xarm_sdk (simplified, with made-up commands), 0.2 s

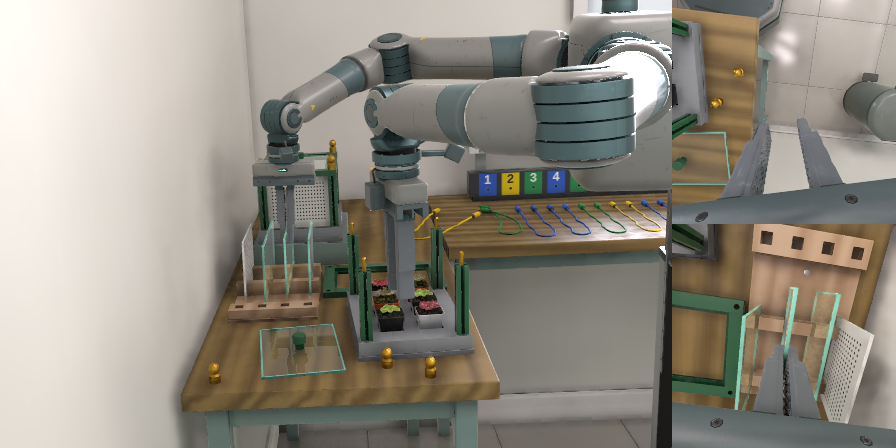R 704 -124 126, 2 0 -100, 99 14 2, 3. L 423 388 194, 0 -1 -100, -38 93 -1, 33. Base. Camera 334 1522 586, 15 -96 -25, -99 -14 -5
right.set_servo_cartesian([703.6, -124.1, 126.4, 178.8, 0.3, 97.8])
right.set_gripper_position(21)
left.set_servo_cartesian([422.5, 388.1, 193.8, -179.7, -0.3, -157.7])
left.set_gripper_position(218)
base.move(0.0, 0.0, 0.0)

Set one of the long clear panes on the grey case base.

right.set_servo_cartesian([694.8, -112.2, 182.4, 178.8, 0.4, 98.3])
right.set_gripper_position(0)
left.set_servo_cartesian([422.0, 388.3, 194.0, -179.7, -0.2, -157.7])
base.move(0.0, 0.1, 0.0)
